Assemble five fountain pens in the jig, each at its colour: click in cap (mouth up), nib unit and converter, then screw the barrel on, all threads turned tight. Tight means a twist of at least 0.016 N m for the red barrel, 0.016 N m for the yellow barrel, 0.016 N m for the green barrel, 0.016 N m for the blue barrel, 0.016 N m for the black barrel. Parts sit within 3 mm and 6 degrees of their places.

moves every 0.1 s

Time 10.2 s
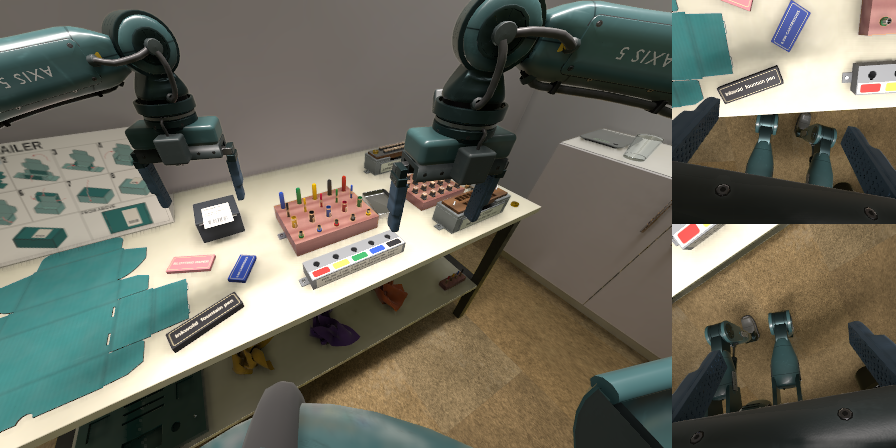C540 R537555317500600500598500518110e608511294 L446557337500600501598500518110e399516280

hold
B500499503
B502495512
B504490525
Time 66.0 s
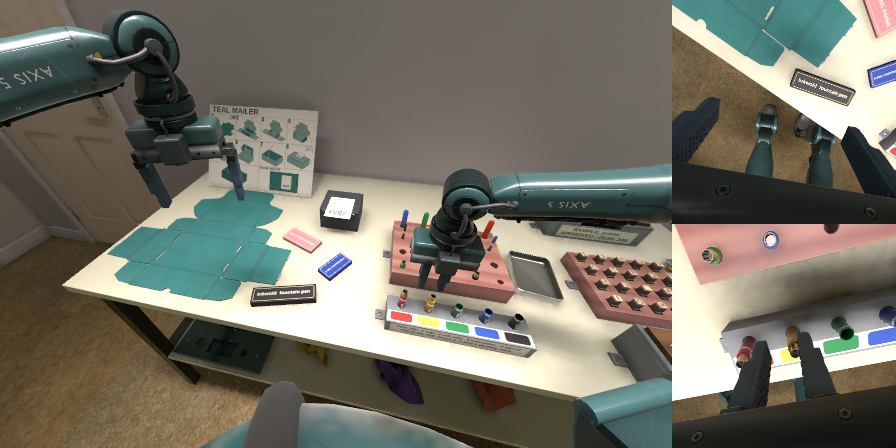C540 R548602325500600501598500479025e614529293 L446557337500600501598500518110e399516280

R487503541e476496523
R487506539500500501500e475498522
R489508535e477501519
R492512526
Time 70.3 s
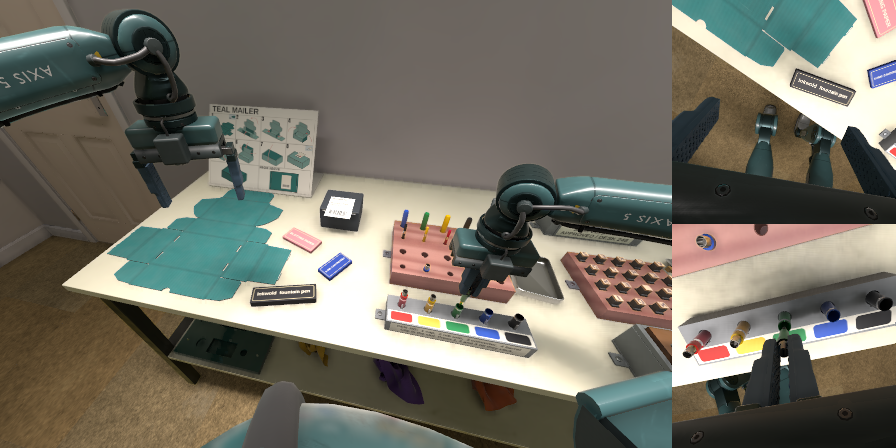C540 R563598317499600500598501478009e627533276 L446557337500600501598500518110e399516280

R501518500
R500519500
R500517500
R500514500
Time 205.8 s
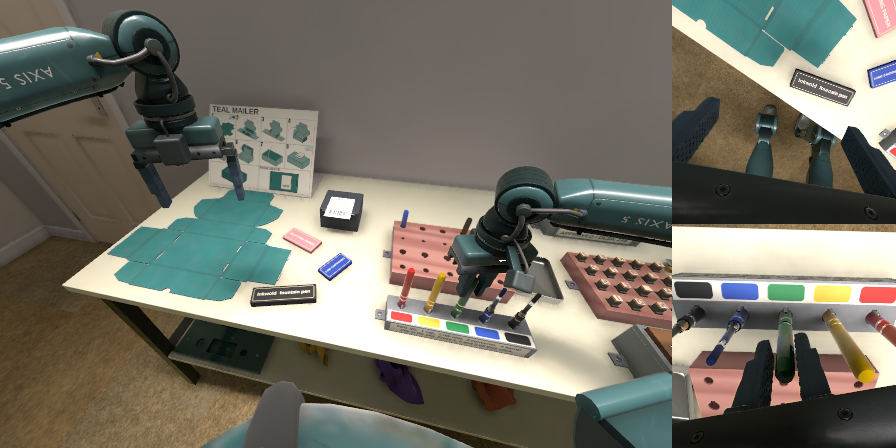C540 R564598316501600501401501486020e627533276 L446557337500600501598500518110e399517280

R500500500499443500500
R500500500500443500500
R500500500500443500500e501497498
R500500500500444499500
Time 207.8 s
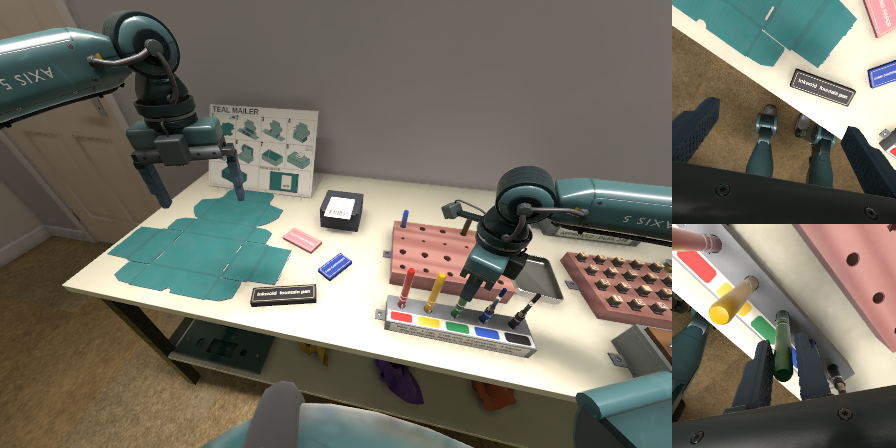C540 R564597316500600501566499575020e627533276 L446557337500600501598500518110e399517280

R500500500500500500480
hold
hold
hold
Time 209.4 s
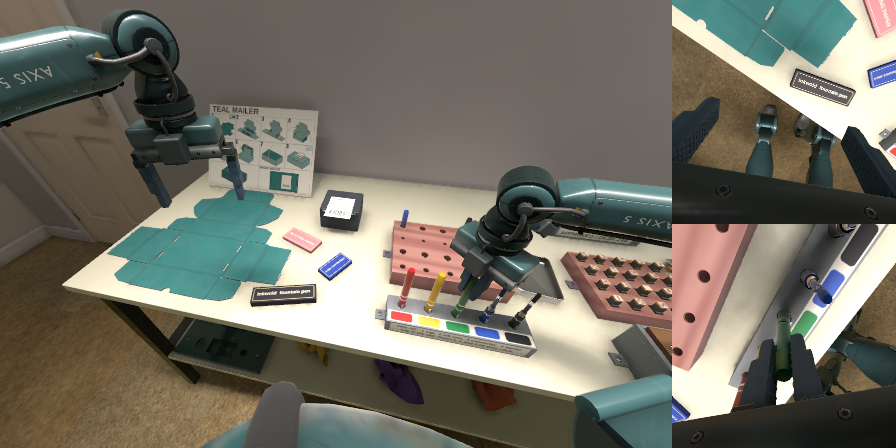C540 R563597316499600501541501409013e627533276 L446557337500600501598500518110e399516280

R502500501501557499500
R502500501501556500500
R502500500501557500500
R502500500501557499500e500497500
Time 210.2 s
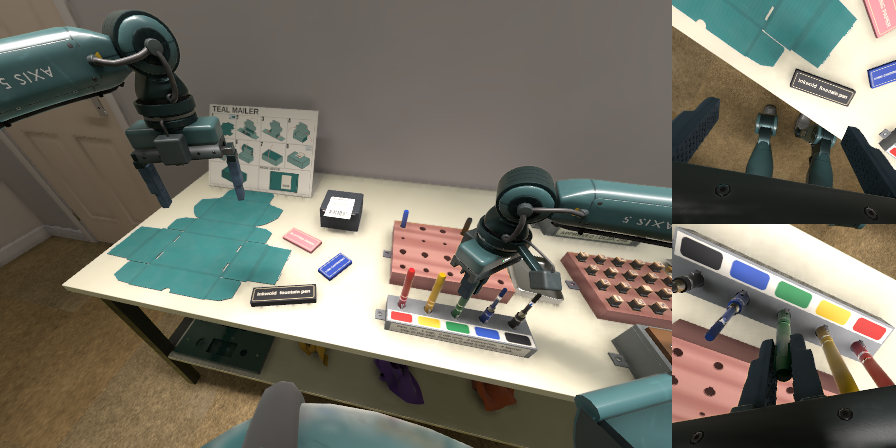C540 R563598317499600501405500468013e627533276 L446557337500600501598500518110e399517280

R501500499500557499500e498498502
R501500499500556499500
R501500499500556499500
R501500499500557500500
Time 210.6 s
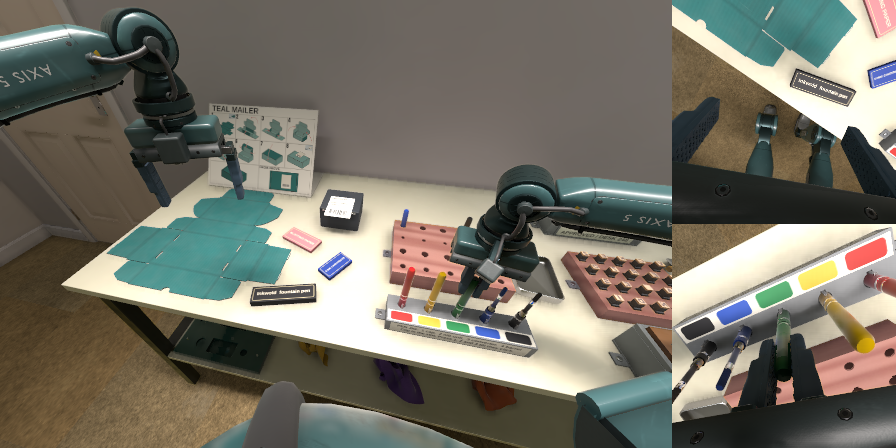C540 R563597317500600501412499548013e627533276 L446557337500600501598500518110e399516280

R501500499500557500500e500499500
R501500500500557499500
R501500500500557499500
R501500500500557500500
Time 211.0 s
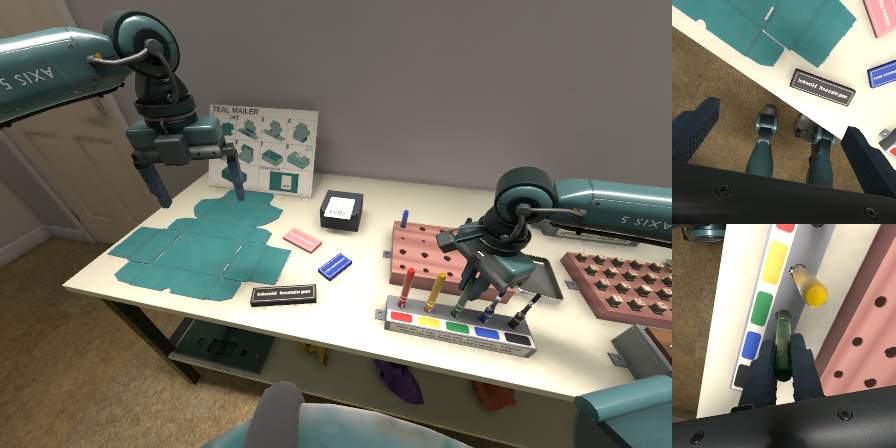C540 R564598317500600501478499597013e627534276 L446557337500600501598500518110e399517280

R501500500500553500500e501498499
R500500500500533499500
R500500500500512499500
hold
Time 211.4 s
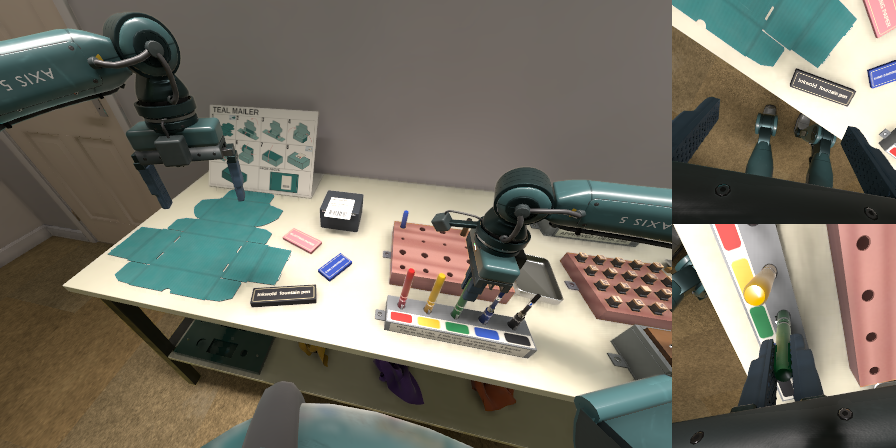C540 R564598316500600500528500596013e627533276 L446558337500600501598500518110e399517280

hold
R500500500500500500510
R500500500500500500507
hold
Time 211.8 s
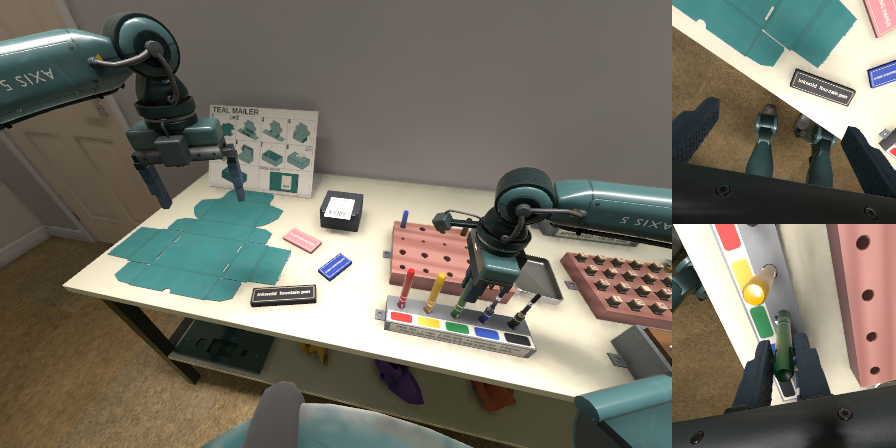C540 R564598316500600500528500596020e627533276 L446558337500600501598500518110e399517280

hold
R500500500500496499500
R500500500500477499500
R500500500500456500500
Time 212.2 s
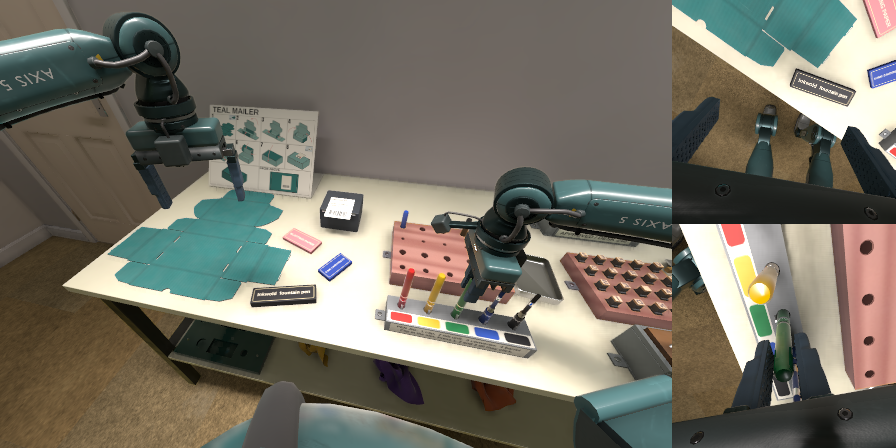C540 R564598316501600500514500599020e626533276 L446558337500600501598500518110e399517280

R500500500500446500500
R500500500500444500500
R500500500499443499500e499497501
R500500500500443499500
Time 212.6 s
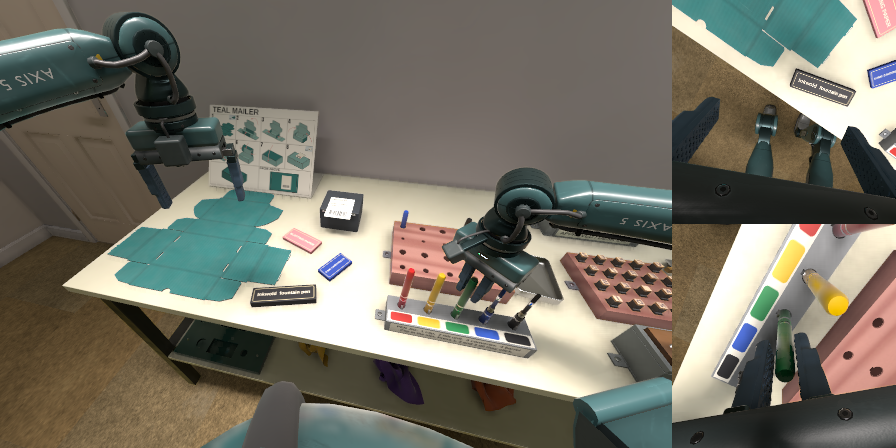C540 R564598316501600500438500578020e626533276 L446557337500600501598500518110e399517280

R500500500500443500500
R500500500499443500500
R500500500499443500500
R500500500500443499500e501498499
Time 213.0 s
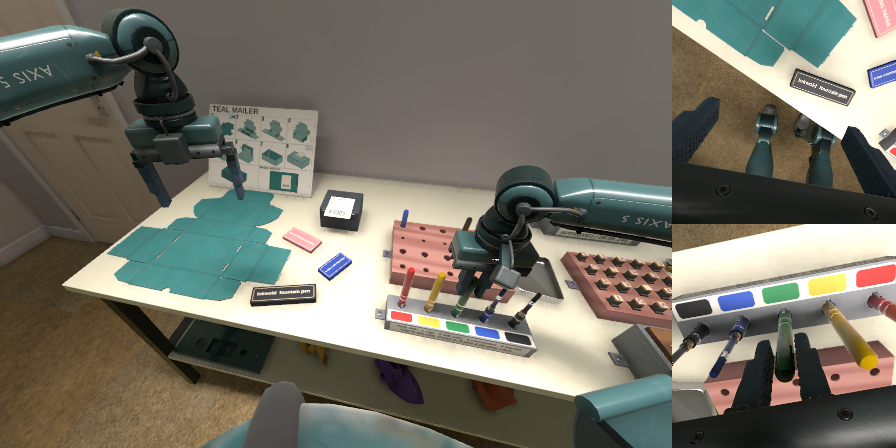C540 R564597316500600501400500506020e626533276 L446557337500600501598500518110e399516280

R500500500500444500500
R500500500500444500500
R500501500499443500500
R500500500500443499500
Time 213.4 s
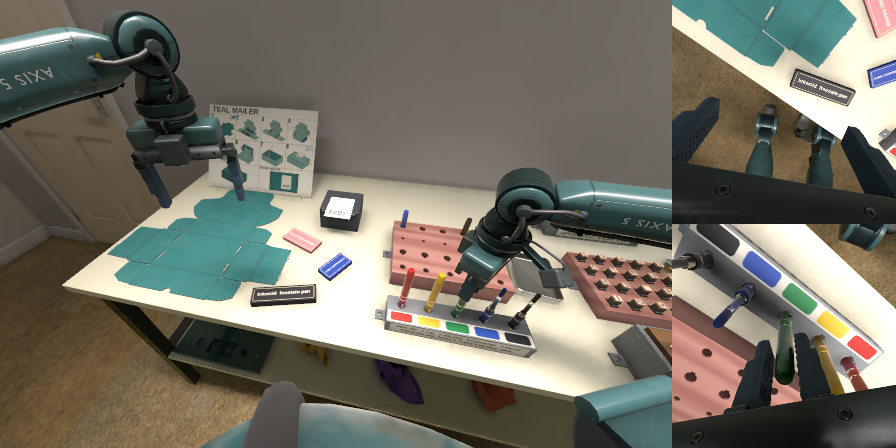C540 R564598316500600501428501430020e627534276 L446557337500600501598500518110e399517280

R500499500500443499500e501497499
R500500500499443500500
R500500500499444500500
R500501500500444500500
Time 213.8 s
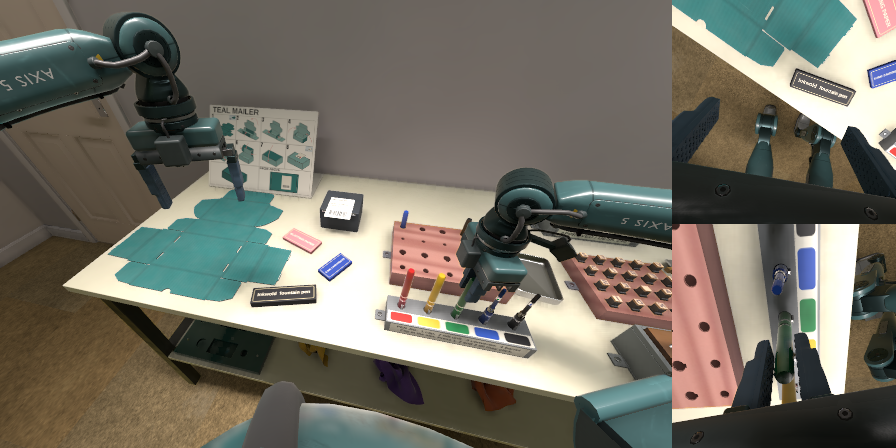C540 R564598316500600501503501400020e627534276 L446558337500600501598500518110e399517280

R500500500500443500500
R500500500500443499500e498497501
R500500500500443499500
R500499500499443500500
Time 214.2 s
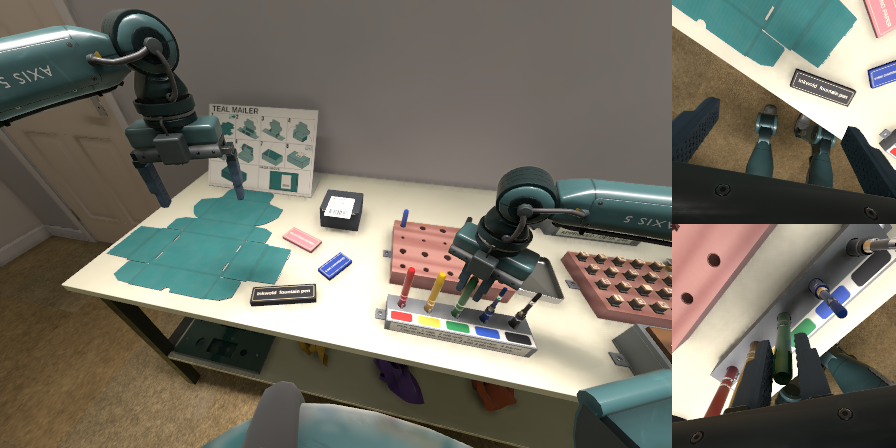C540 R564597317500600502576501436020e627532276 L446557337500600501598500518110e399516280

R500500500499443499500
R500500500500444499500
R500500500500444500500
R500500500499443500500e499497501
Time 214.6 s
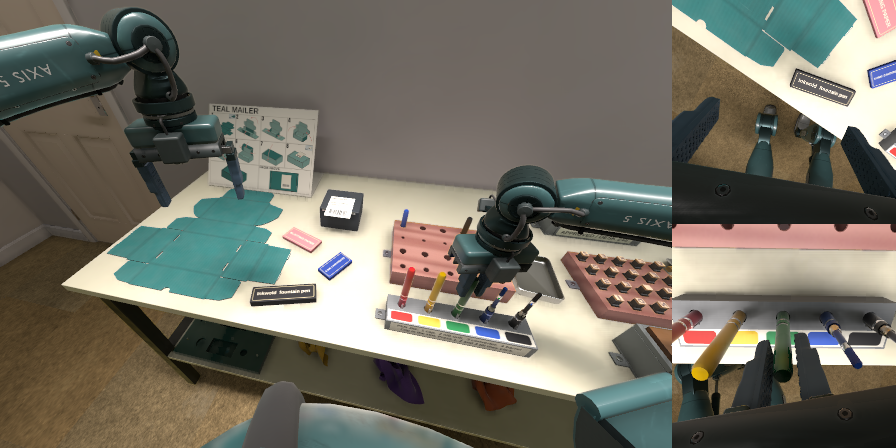C540 R564597316500600501599500513020e627533276 L446557337500600501598500518110e399516280

R500500500499443499500
R500500500500447499500
R500500500500467500500
R500500500500487500500
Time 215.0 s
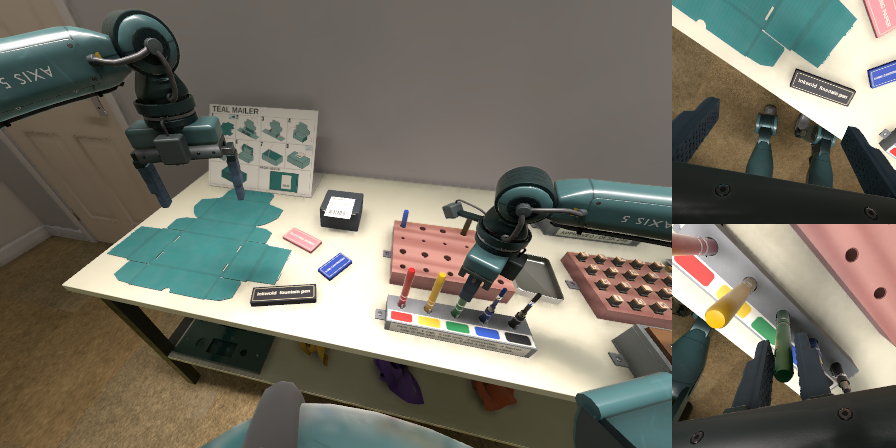C540 R564598316500600500567500574020e626533276 L446557337500600501598500518110e399517280

hold
R500500500500500500480
hold
hold
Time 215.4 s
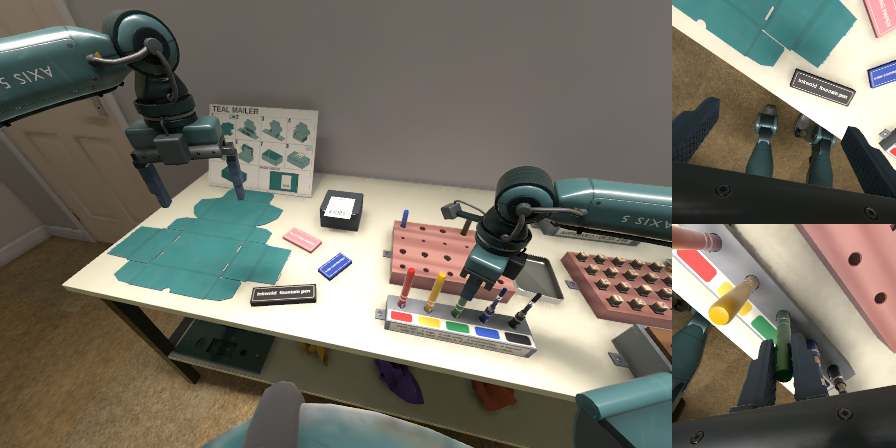C540 R564598316500600500566500575014e626533276 L446557337500600501598500518110e399517280

hold
R500500500500504500500
R500500500500523500500
R500500500501544500500
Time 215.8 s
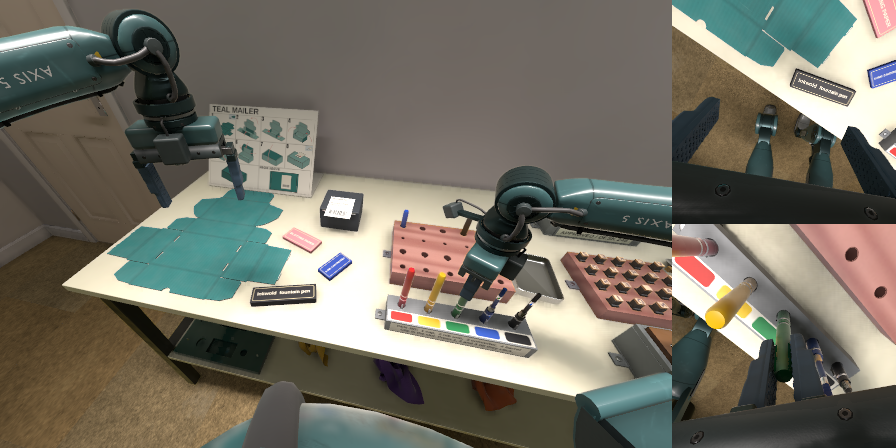C540 R563598316500600500575500566014e626533276 L446557337500600501598500518110e399517280

R501500500501555500500e500498499
R501500501501557500500
R501500501500557500500
R501500501501557500500
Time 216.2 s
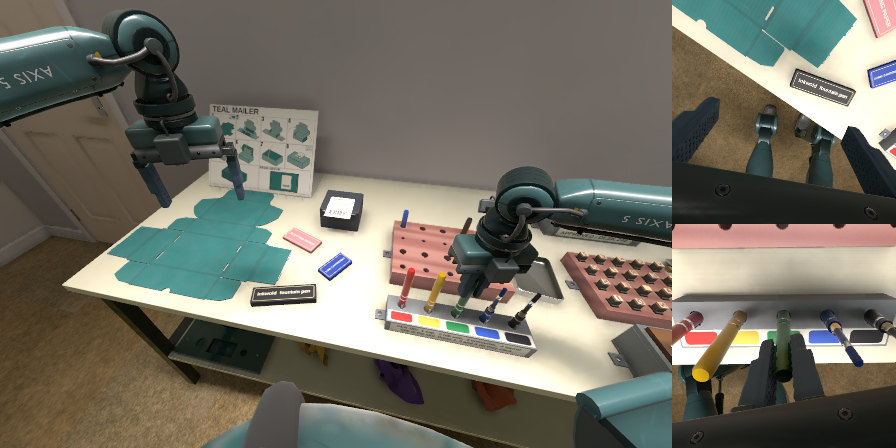C540 R563598316499600500599501490014e627533276 L446557337500600501598500518110e399517280

R501500501501557500500
R501500501501557500500
R501500501501556499500e499497501
R501500501501556499500
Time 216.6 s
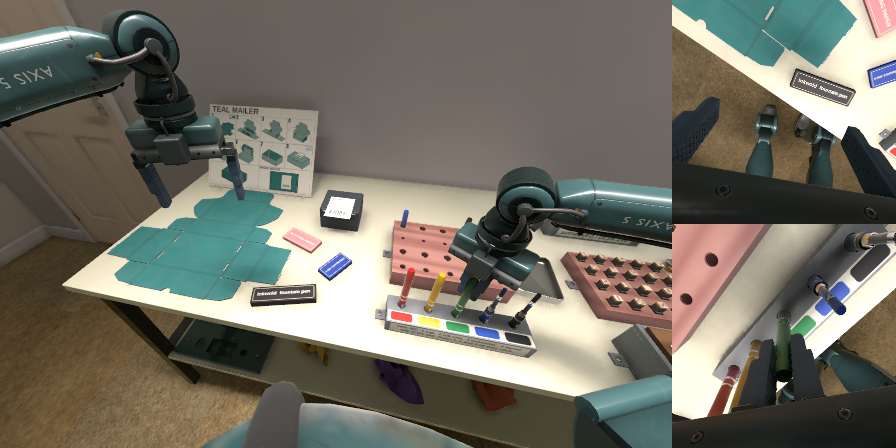C540 R563598316499600500559501419014e627533276 L446557337500600501598500518110e399517280

R502500501501557499500
R502500501501557500500
R502500500501557499500
R502500500501557499500e500498500
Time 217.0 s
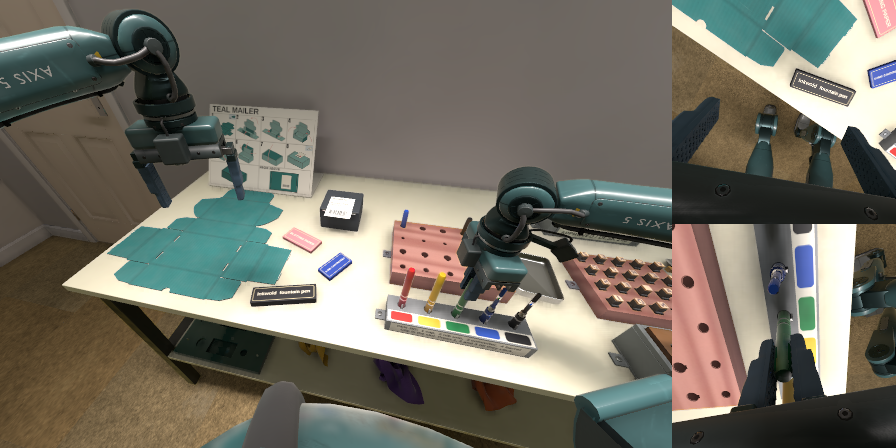C540 R563598316499600501480501402014e627534276 L446557337500600501598500518110e399517280

R502500500501557499500
R502500500500557499500
R502500500500557499500
R501500500500557499500
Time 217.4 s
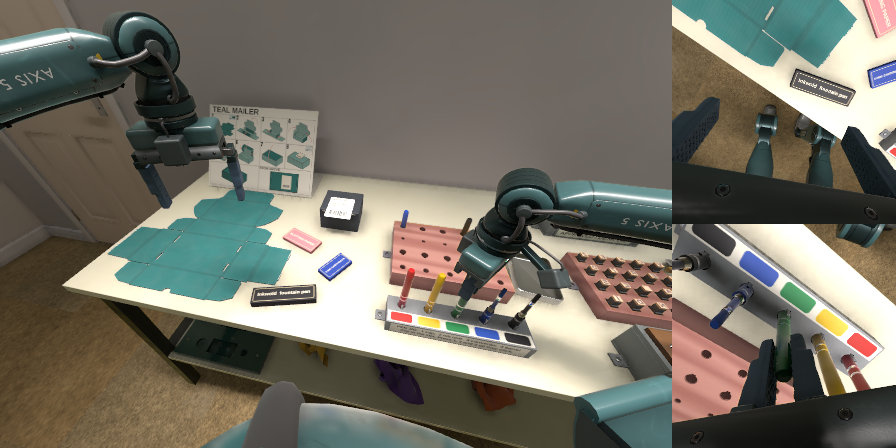C540 R563598316499600501414500449013e627534276 L446558337500600501598500518110e399517280

R501500500500557499500e500498501
R501500500500556499500
R501500500500556499500
R501500499501557500500
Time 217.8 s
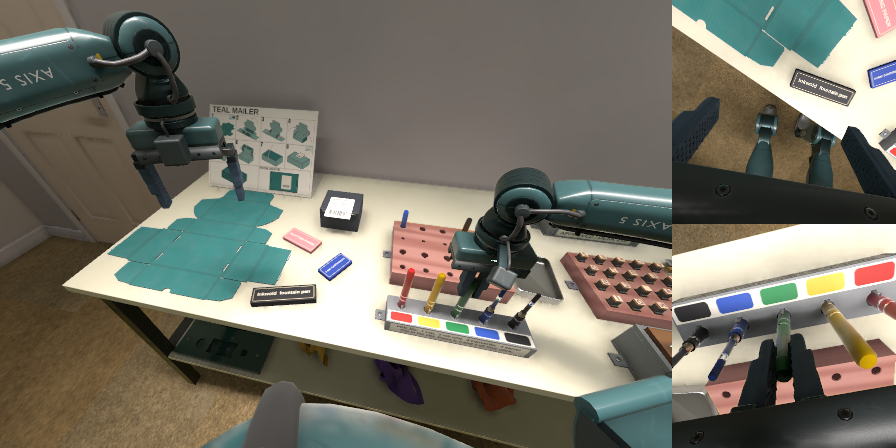C540 R563598317500600501404500529013e626534276 L446557337500600501598500518110e399517280

R501500499501557500500e501498498
R501500500500557500500
R501500500499557500500
R501500500500557499500
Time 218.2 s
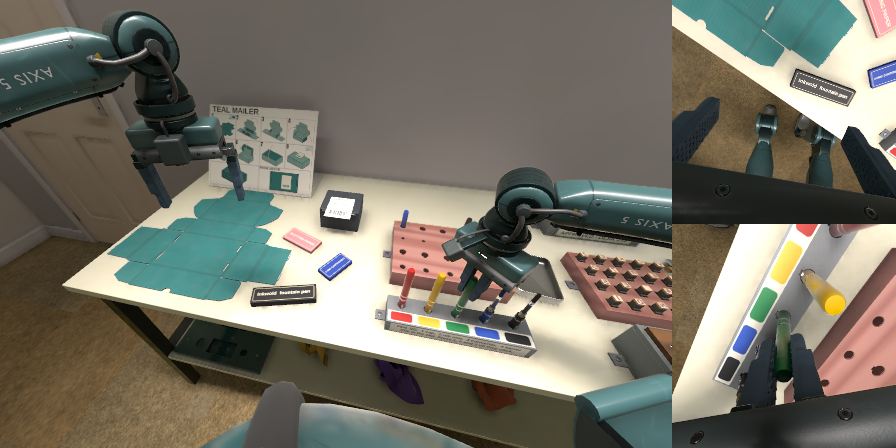C540 R564598316500600500458499591013e627533276 L446557337500600501598500518110e399517280

R501500500500556499500
R501500500500553500500e499498500
R501500500500534500500
hold
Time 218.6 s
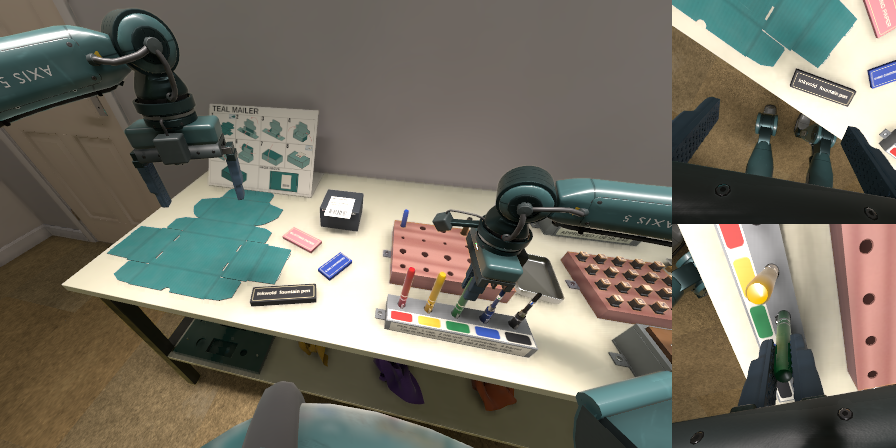C540 R564598316499600500526500596013e627533276 L446557337500600501598500518110e399516280

R500500500500502499500
hold
hold
R501500500500499499510
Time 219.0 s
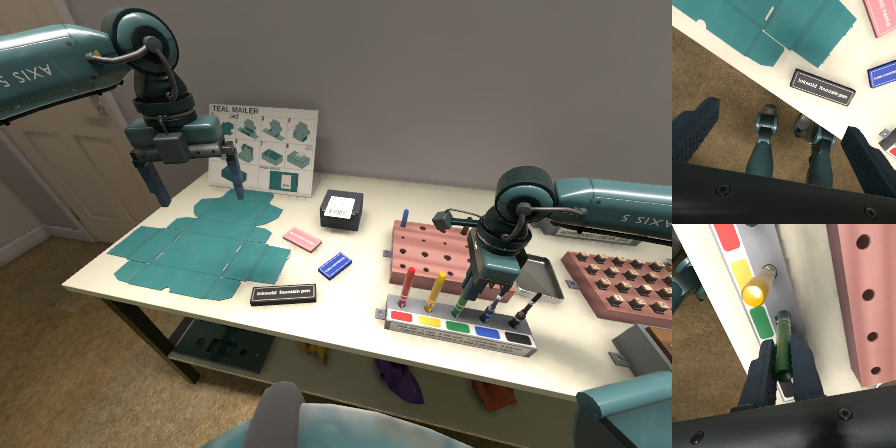C540 R564598316500600500528500596013e626533276 L446557337500600501598500518110e399516280

R501500500500500499506
R500500500500496500500
R500500500500477500500
R500500500500456500500
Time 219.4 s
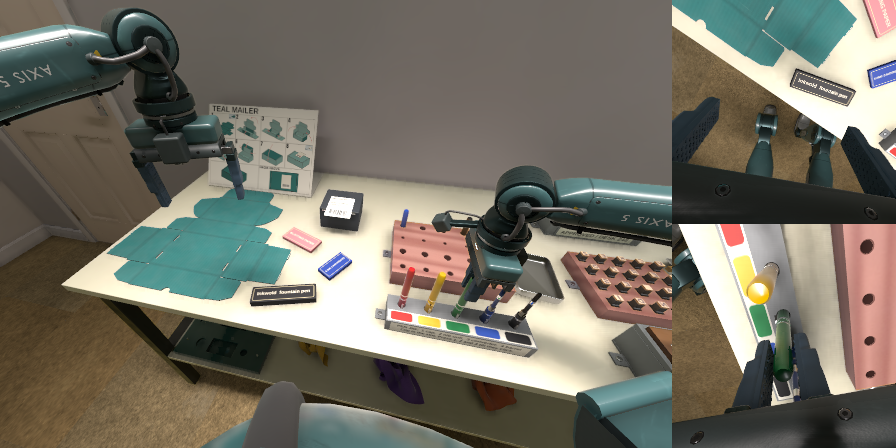C540 R564598316500600500515500599019e626533276 L446557337500600501598500518110e399516280

R500500500500445500500
R500500500500443500500
R500500500500443500500e499497500
R500500500500443499500
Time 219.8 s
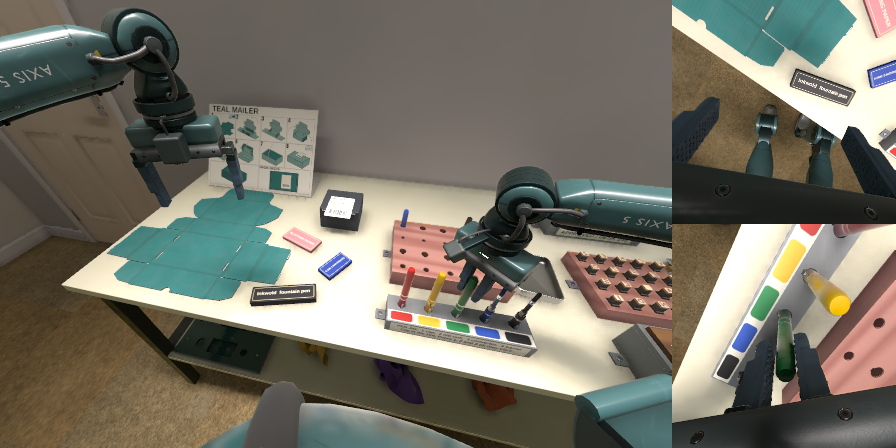C540 R564598316500600501438500578019e627533276 L446557337500600501598500518110e399516280

R499500500500443499500
R500500500499444499500
R500500500499444500500
R500500500500443500500
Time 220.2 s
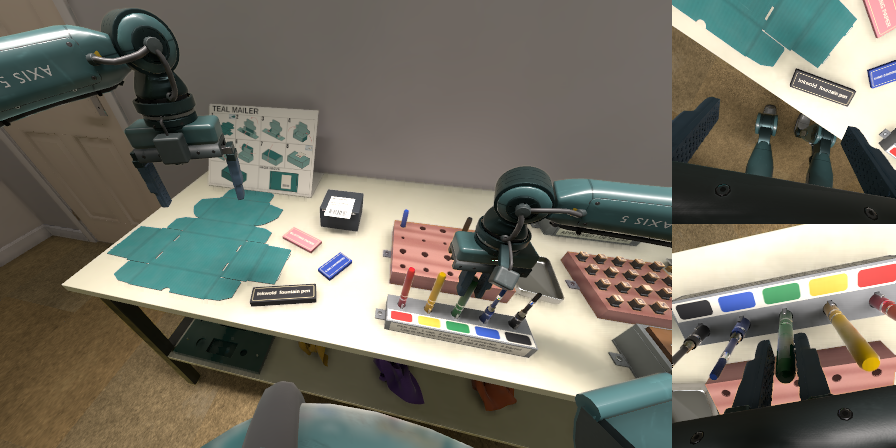C540 R564598316501600501400501507019e626533276 L446557337500600501598500518110e399516280

R500500500500443500500e500498499
R500500500499443500500
R500500501499443500500
R500501500500443499500
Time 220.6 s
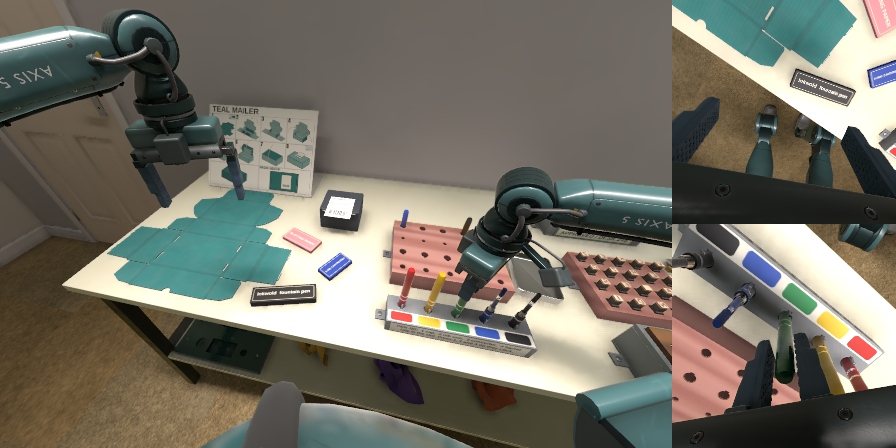C540 R564598316500600501428501430019e627533276 L446557337500600501598500518110e399517280

R500500500500443500500
R500500499500443500500e499497499
R500500500500444500500
R500499500500444499500
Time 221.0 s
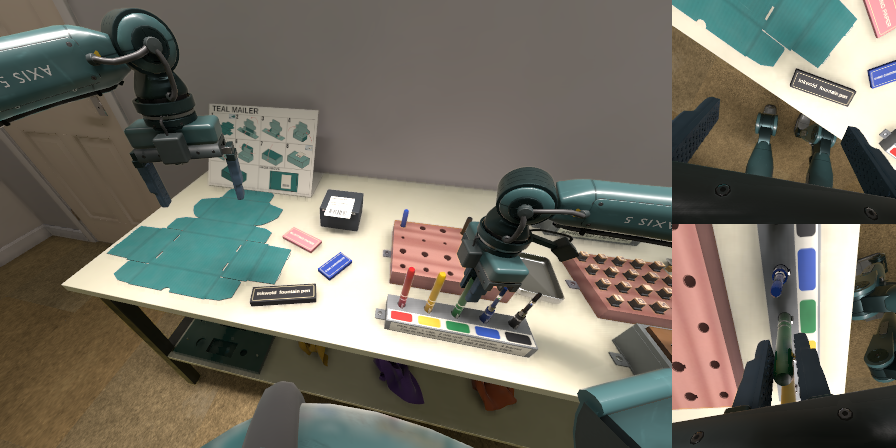C540 R564598316500600502503502400019e627532275 L446557337500600501598500518110e399516280

R500500500499443499500
R500500500499443499500
R500500500500443500500
R500500500500443500500
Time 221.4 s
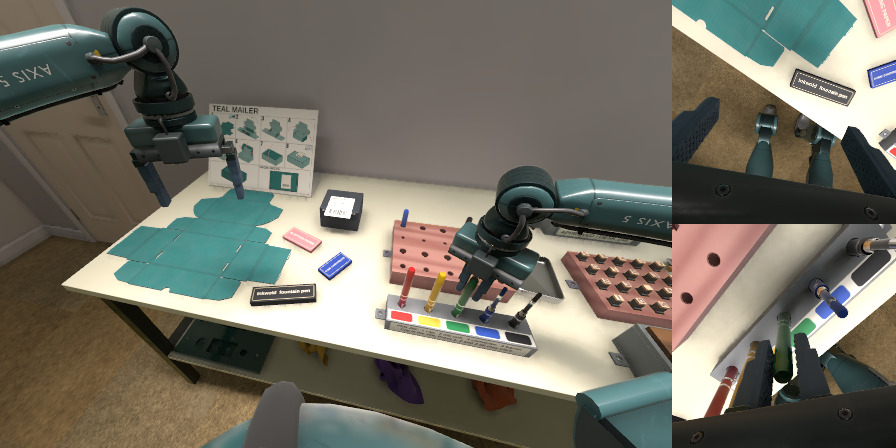C540 R564598316500600501577501436019e627533276 L446557337500600501598500518110e399516280

R500500500499443500500e499496501
R500500500499444499500
R500500500500443499500
R500500500500443500500
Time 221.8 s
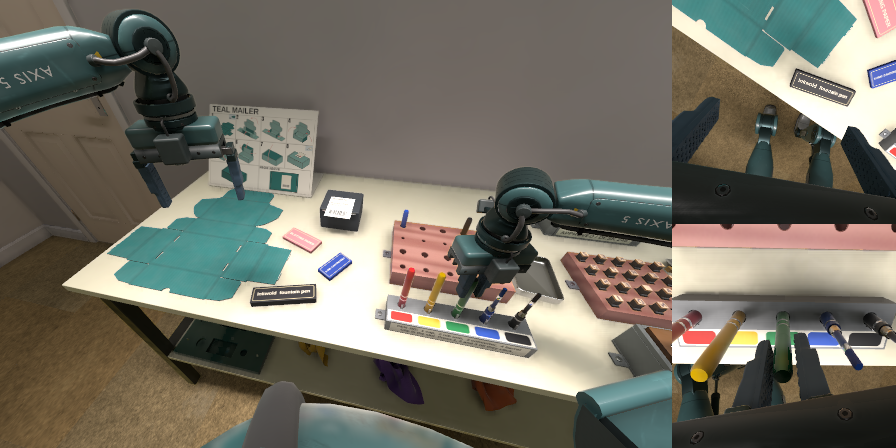C540 R564598316500600501599500514019e627533276 L446557337500600501598500518110e399517280

R500500500500443500500
R500500500500447499500
R500500500500467499500
R500500500499488500500
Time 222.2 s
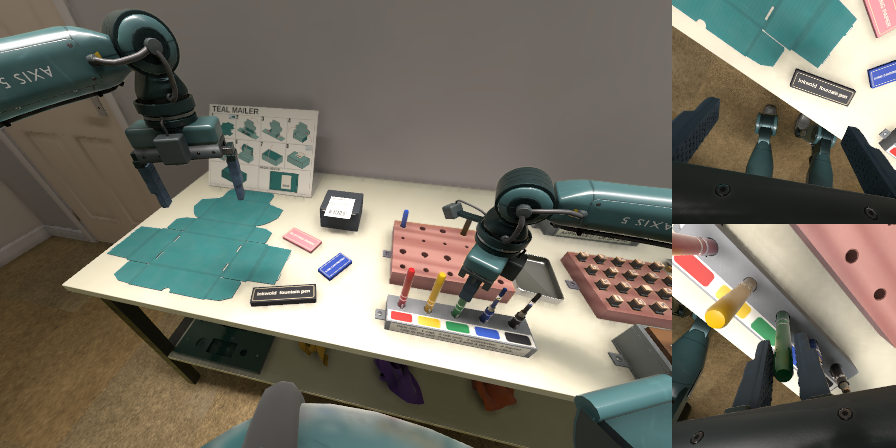C540 R564598316500600501567499574019e627533276 L446557337500600501598500518110e399517280

hold
R500500500500500500480
hold
hold
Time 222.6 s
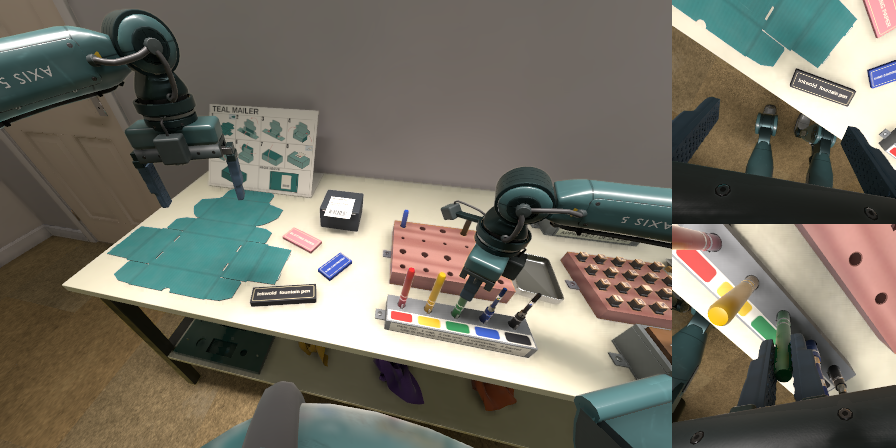C540 R564598316500600500566500576014e627533276 L446557337500600501598500518110e399517280

hold
R500500500500504500500
R500500500500522500500e500497500
R500500500500542500500
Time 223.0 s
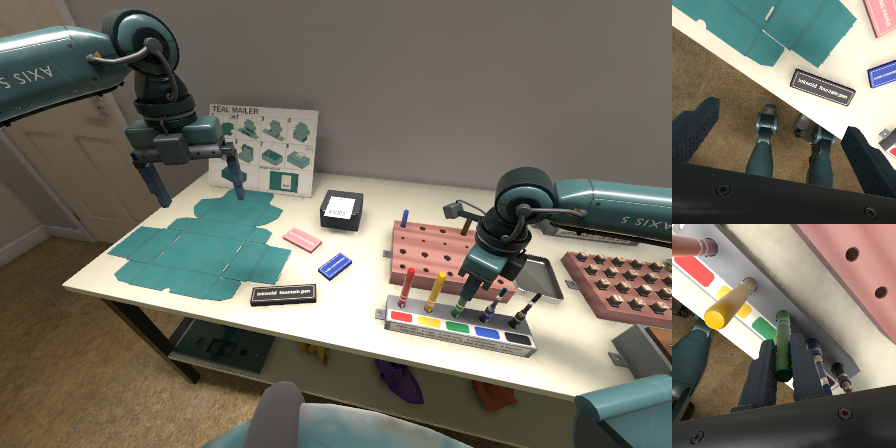C540 R564598316500600500575500566013e627533276 L446557337500600501598500518110e399517280

R500500501501551500500
R501500501501553500500
R501500501501554500500
R501500501501554500500e500498499
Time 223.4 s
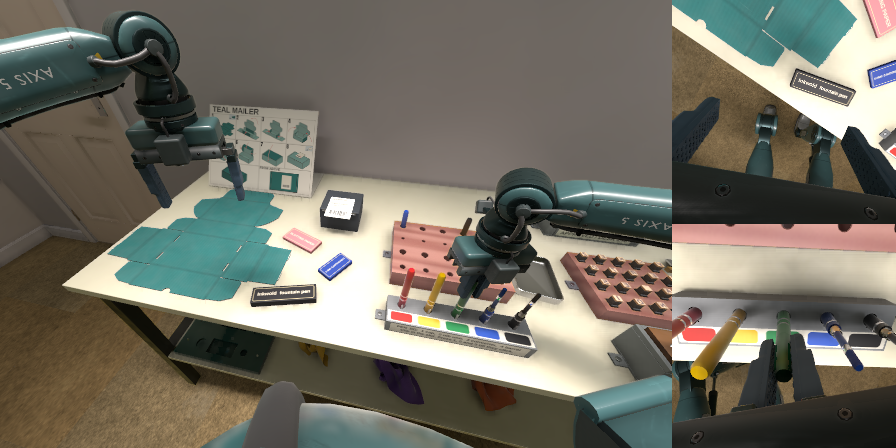C540 R563598316500600500600500495013e627534276 L446557337500600501598500518110e399517280

R501500501501553500500
R501500501501553500500
R501500501501554500500
R501500501501554499500
